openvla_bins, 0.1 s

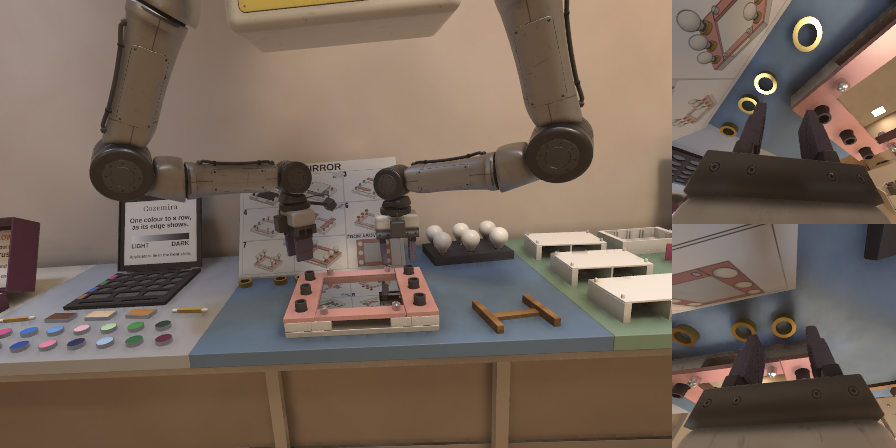R 144 74 935, 8 97 24, 100 -7 -7, 52. L -83 65 924, 9 97 24, 49 17 -86, 42. Base. Camera 361, -8 -97 -24

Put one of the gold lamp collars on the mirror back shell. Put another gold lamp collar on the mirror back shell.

128 128 129 128 129 128 140 127 127 134 127 101 122 114 128 128 128
